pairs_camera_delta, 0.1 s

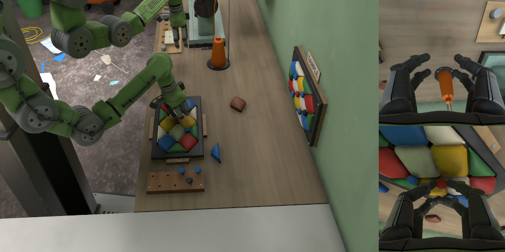R -33 -43 1324, 25 60 76, -60 -52 61, 17, tips 18 -17 146, 18 17 146, -18 7 143, -18 -6 143. L -33 -374 1551, 13 68 72, -1 -73 68, 46, tips 18 31 146, 18 -31 147, -18 -31 146, -18 31 146. Base. Camera 1704, -6 -73 -68

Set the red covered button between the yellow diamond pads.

R: position x=+0 y=+4 z=+5 rotation rx=+0.1 ry=+0.0 rz=-0.1 grip=-14 thumb thumb_x=+0 thumb_y=+10 thumb_z=-4 index index_x=+0 index_y=-14 index_z=-5 middle middle_x=+0 middle_y=-3 middle_z=-2 ring ring_x=+0 ring_y=+3 ring_z=-2 | L: position x=+0 y=+0 z=+0 grip=-1 thumb thumb_x=+0 thumb_y=+0 thumb_z=+0 index index_x=+0 index_y=+0 index_z=+0 middle middle_x=+0 middle_y=+1 middle_z=+0 ring ring_x=+0 ring_y=+0 ring_z=+0 | base forward=+0 left=+0 turn_left=+0.0
